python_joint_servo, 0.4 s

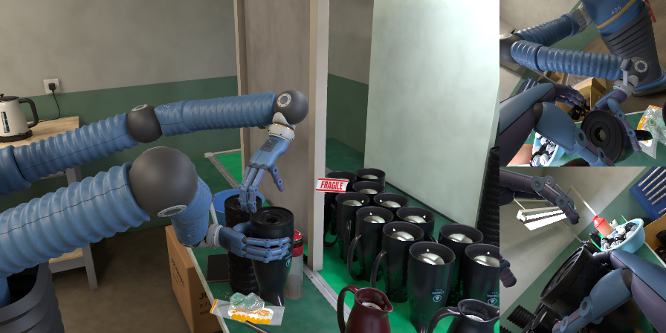R joints 121 21 -135 114 -147 114 46, 804 -174 997, 100 -10 1, -10 -100 0, 108, tips 14 -23 140, 22 100 143, 5 99 144, -11 102 139. L joints 109 1 -88 52 137 -103 -93, 776 -162 1098, 0 -2 -100, 88 48 -1, 116, tips 15 28 138, 22 -111 142, 6 -111 142, -11 -112 138. Torso joints 272. Camera 414 -1094 1574, 31 88 -37, 94 -34 -4
right.servo_j([2.119, 0.362, -2.362, 1.985, -2.569, 1.987, 0.798])
right.gripper.move(0.108)
right.move_thumb(0.014, -0.023, 0.140)
right.move_index(0.022, 0.100, 0.143)
right.move_middle(0.005, 0.099, 0.144)
right.move_ring(-0.011, 0.102, 0.139)
left.servo_j([1.907, 0.022, -1.529, 0.901, 2.383, -1.804, -1.615])
left.gripper.move(0.116)
left.move_thumb(0.015, 0.028, 0.138)
left.move_index(0.022, -0.111, 0.142)
left.move_middle(0.006, -0.111, 0.142)
left.move_ring(-0.011, -0.112, 0.138)
torso.move(0.272)

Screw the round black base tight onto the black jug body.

right.servo_j([2.107, 0.384, -2.397, 1.834, -2.624, 1.835, 0.739])
right.gripper.move(0.093)
right.move_thumb(0.015, -0.003, 0.145)
right.move_index(0.022, 0.079, 0.144)
right.move_middle(0.005, 0.083, 0.143)
right.move_ring(-0.011, 0.095, 0.139)
left.servo_j([1.923, 0.189, -1.480, 1.141, 2.378, -1.629, -1.306])
left.move_thumb(0.015, 0.027, 0.139)
left.move_index(0.023, -0.111, 0.142)
left.move_ring(-0.010, -0.112, 0.138)
